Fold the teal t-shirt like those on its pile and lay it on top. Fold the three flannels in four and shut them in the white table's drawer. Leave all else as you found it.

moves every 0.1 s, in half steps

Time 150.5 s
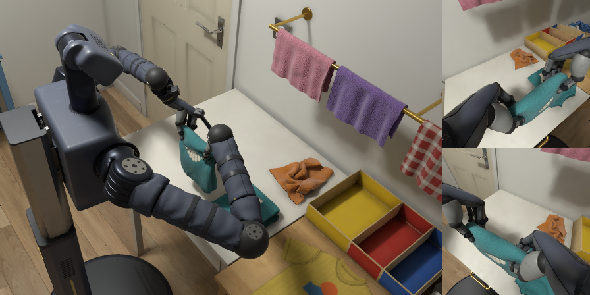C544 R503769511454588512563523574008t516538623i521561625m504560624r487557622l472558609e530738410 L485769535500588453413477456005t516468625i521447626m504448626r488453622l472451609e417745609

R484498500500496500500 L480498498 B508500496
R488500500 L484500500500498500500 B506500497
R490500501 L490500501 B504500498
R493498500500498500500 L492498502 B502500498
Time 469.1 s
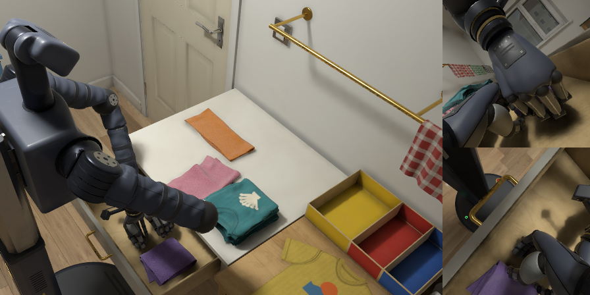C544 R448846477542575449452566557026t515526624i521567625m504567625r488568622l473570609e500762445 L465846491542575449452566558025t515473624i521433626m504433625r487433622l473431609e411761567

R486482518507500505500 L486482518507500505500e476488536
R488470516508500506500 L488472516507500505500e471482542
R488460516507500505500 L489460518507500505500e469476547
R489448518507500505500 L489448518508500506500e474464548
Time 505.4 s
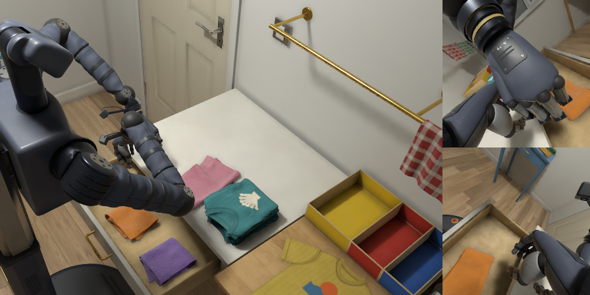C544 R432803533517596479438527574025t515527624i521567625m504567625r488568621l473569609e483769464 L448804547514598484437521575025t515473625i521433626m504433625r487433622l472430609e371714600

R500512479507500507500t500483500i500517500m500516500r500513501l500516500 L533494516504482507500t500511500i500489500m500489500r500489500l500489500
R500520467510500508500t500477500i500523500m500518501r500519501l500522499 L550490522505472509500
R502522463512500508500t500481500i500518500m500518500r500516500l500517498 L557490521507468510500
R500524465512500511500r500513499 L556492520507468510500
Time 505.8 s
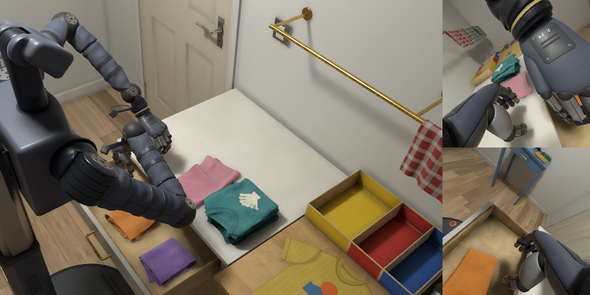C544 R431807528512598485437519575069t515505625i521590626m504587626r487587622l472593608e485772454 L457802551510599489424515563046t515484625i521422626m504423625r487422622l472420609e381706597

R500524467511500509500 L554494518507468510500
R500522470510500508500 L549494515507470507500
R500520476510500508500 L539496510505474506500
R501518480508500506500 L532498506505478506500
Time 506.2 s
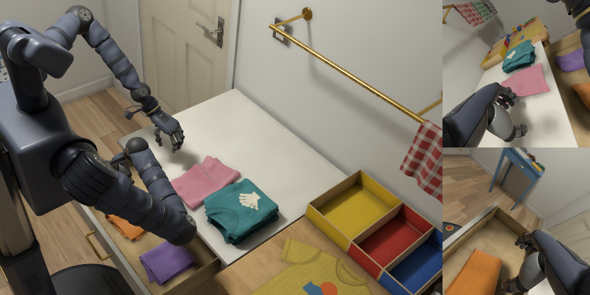C544 R431812522506600493436509576078t515500624i521593626m504593625r487594621l472595607e486775441 L467801555505600495411507545047t515484625i521422626m504422625r487422622l472420609e395697591

R501516483507500507500 L529498506504480504500
R501514486505500506500 L528496504503484503500e528492483
R501514486506500503500 L521498502504486504500e516500491
R501514489506500503500 L518500502504484504500
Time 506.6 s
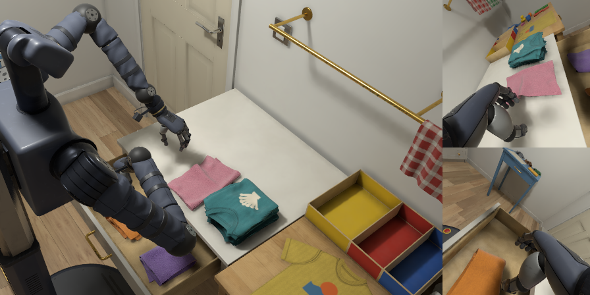C544 R431815518502600498436503577078t515500624i521593626m504593625r487594621l472595607e486776434 L473801556503600498406504534047t515484625i521422626m504422625r487422622l472420609e401693587

R501514489504500504500 L518502500504482507500
R502518485503500503500 L526502498503478506500
R502524479 L534500499501472501500
R501530477 L538502498500468500500e514528498
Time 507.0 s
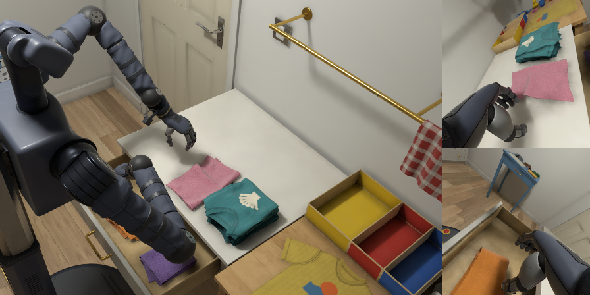C544 R432819515500600500436500577078t515500624i521593626m504593625r487594621l472595607e485776428 L478801557500600500402500518047t515484625i521422626m504422625r487422622l472420609e406694584

R501530480 L538504495499468499500e508536503
R502532482 L538506495499466499500e510542502
R502534479 L539508492500466500500e511550501
R502534479 L539510489500468500500e516558497
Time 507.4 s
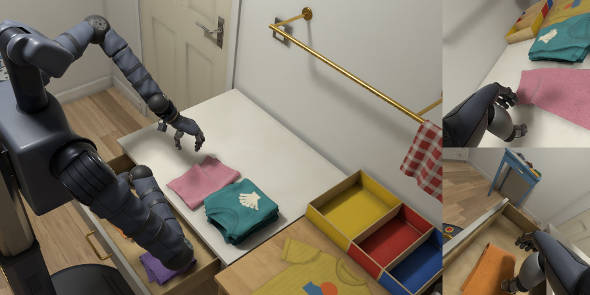C544 R432827511500600500436500577078t515500624i521593626m504593625r487594621l472595607e484776423 L486802555500600499400500493047t515484625i521422626m504422625r487422622l472420609e409703584

R504534480 L537512488501468499500e517556492
R504534483 L536512486501466499500e525550486
R502534485 L535514482500466500500e528546477
R502536485 L535516479500468500500e528550475
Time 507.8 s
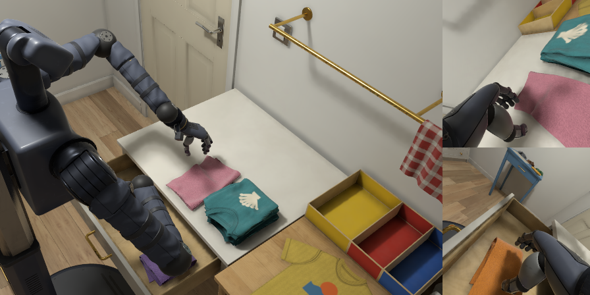C544 R433834507500600500436500577078t515500624i521593626m504593625r487594621l472595607e483776419 L494805552500600499405499468047t515484625i521422626m504422625r487422622l472420609e413713581

R505536485 L532518476501468499500e528556472
R505524490 L522510483501478499500e515540481
Le506514492
hold
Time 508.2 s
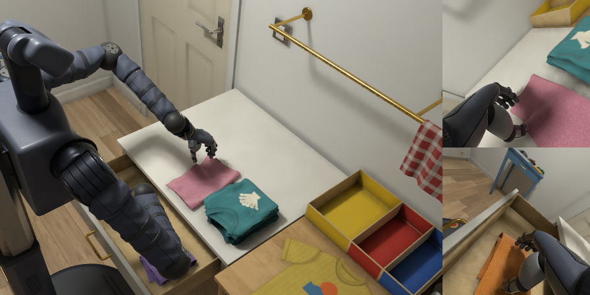C544 R434839505500600500436500577078t515500624i521593626m504593625r487594621l472595607e483776417 L499807549500600500412500453047t515484625i521422626m504422625r487422622l472420609e417721577

hold
hold
R500500500
hold
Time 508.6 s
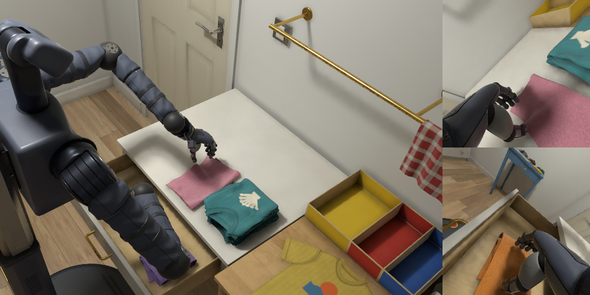C544 R434839505500600500436500577078t515500624i521593626m504593625r487594621l472595607e482776417 L499807549500600500411500454047t515484625i521422626m504422625r487422622l472420609e417721577

R499500501
R499498501
hold
hold
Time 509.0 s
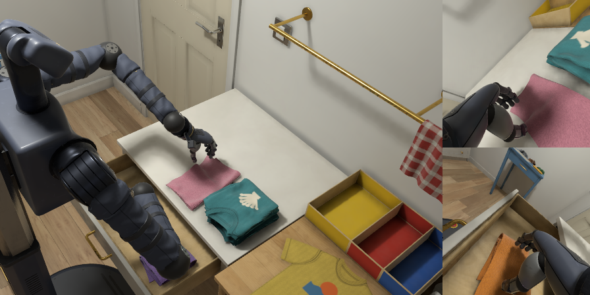C544 R433839505500600500436500577078t515500624i521593626m504593625r487594621l472595607e482777417 L499807549500600500411500454047t515484625i521422626m504422625r487422622l472420609e417721577

R500506500 L497512497500496500500t500501500i500499500m500499500r500499500l500499500
R500512500 L495522494500494500500t500507500i500493500m500493500r500493500l500494500
R500514500 L492526491500494500500
R500512500 L493524493500492500500e502528493
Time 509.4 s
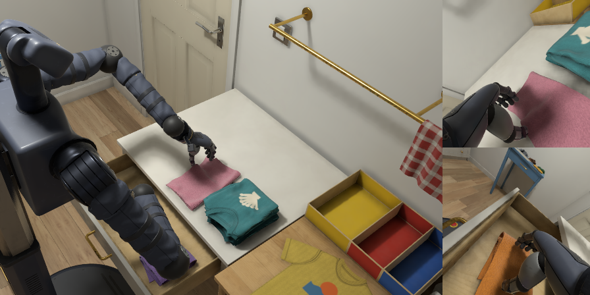C544 R433841505500600500436500577078t515500624i521593626m504593625r487594621l472595607e482777417 L498811548500600500413500451057t515489625i521417626m504417625r487416622l472414609e418724576

R500512500 L495526491500492500500l500499500e497536494
R500512500 L493526493500494500500e499536493
R500512500 L493526493500494500500e499528493
R499512499 L493524493500494500500
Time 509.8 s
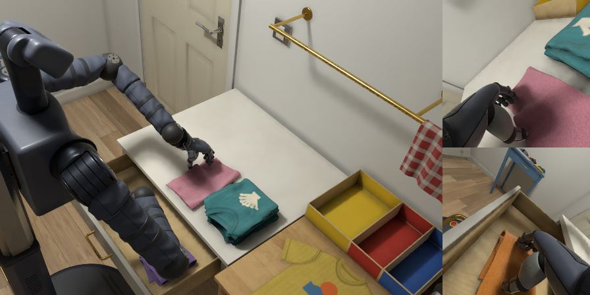C544 R434844505500600500436500577078t515500624i521593626m504593625r487594621l472595607e481778417 L497817546500600500416500446060t515491625i521415626m504416625r487415622l472413609e417731575

L495514494500496500500
R501502499
L500500500
hold
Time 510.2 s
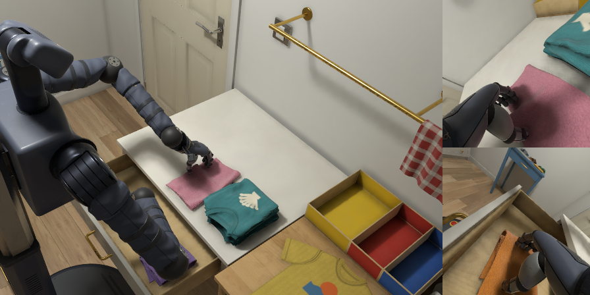C544 R434845505500600500436500577078t515500624i521593626m504593625r487594621l472595607e481778417 L496819545500600500417500444060t515491625i521415626m504416625r487415622l472413609e417733574

hold
R500502500
L500502500
R499502501 L500504500
R500502500 L500506500
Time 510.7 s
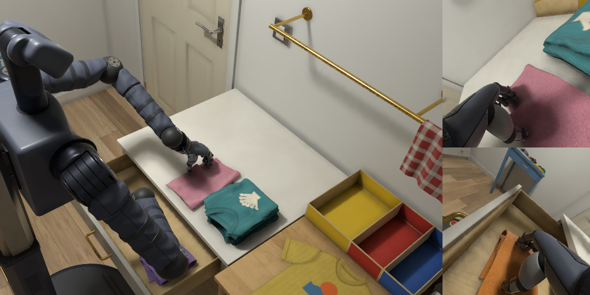C544 R434845505500600500436500577078t515500624i521593626m504593625r487594621l472595607e481778417 L496819545500600500417500445060t515491625i521415626m504416625r487415622l472413609e417733574

R500502500
R499502499
R499502499 L500502500
R500502500
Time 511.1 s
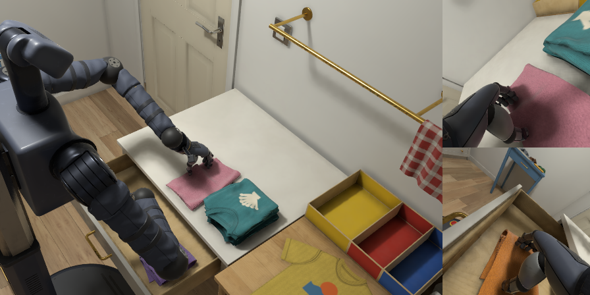C544 R433845505500600500436500577078t515500624i521593626m504593625r487594621l472595607e481778417 L496820546500600500417500444060t515491625i521415626m504416625r487415622l472413609e417734574

hold
R500502500 L500502500
R500502500
R500502500 Lt501500499
L500502500i500500499
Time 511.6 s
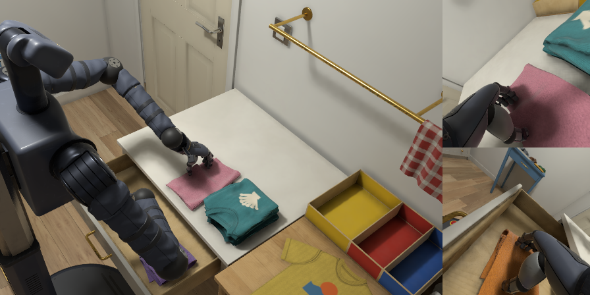C544 R434846505500600500436500577078t515500624i521593626m504593625r487594621l472595607e481778417 L496820546500600500417500444060t515491624i521415626m504416625r487415622l472413609e417734574

Ri500501499
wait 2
Ri500501500 Lt500499501
R500502500 Lt500503501i500497501m500496500r500497500l500497499
R504502496500502500500i500500501 L501502501t501513501i500487501m500486500r500488500l501492498
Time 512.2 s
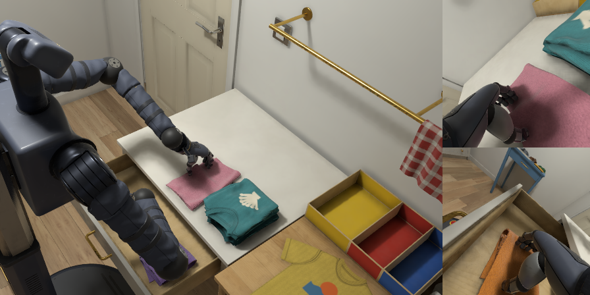C544 R434846505500600500436500577079t515500624i521594625m504593625r487594621l472595607e481778417 L496820546500600500417500445065t515493625i521413625m504413625r487413622l472411609e417734574

R509502489500504500500 L504502502t501519499i500482500m500480499r500485500l500490496
R512502486500504500500 L506502503t501517498i500484498m500481499l500493497
R513502488501504501500 L507502502t500512497i500490497m500487498l500495498
R513502488500504500500 L507502502m500493499l500496499
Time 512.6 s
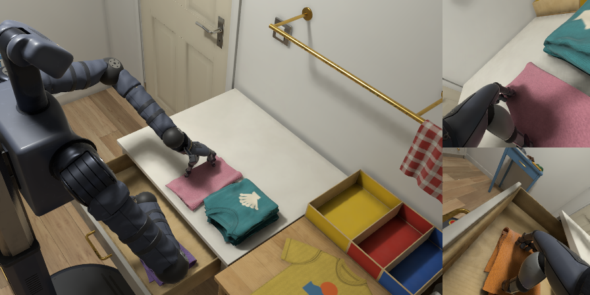C544 R436846502500600500438499579079t515500624i521594626m504593625r487594621l472595607e482777414 L498820546500600500417500445096t516512623i521397625m504393624r487399622l472401605e418734573

R512502486500504500500i500499500 L506502503t499493502i500499500m500502501r500503500l500500501
R512502486500504500500 L506502503t500482504i500505501m500508501
R513504488500504500500 L506502503t500475504i500509502m500510501
R513504488500504500500 L507502502t500479502i500509502m500508501
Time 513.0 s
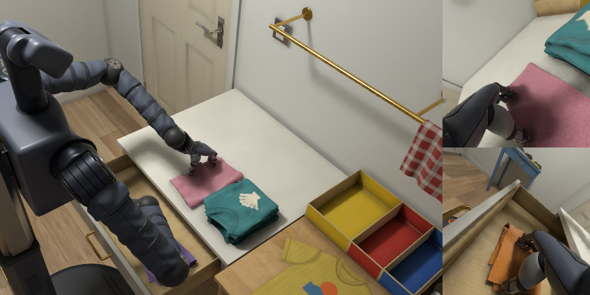C544 R439847499500600501441499581079t515500624i521593626m504594625r487594621l472595607e482775411 L499820547500600500417500444078t515495626i521403626m504400625r487402622l472402605e418734573

R513502488500504500500 L506504503t500488501m500505501r500502500l500501501
R512502486500504500500 L506504503t500498499i500502500l500502501
R512502486500504500500 L504504502t500504499i500499500m500501500r500502500
R513502488500504500500 L503504500t500506499i500497499r500502500l500502501
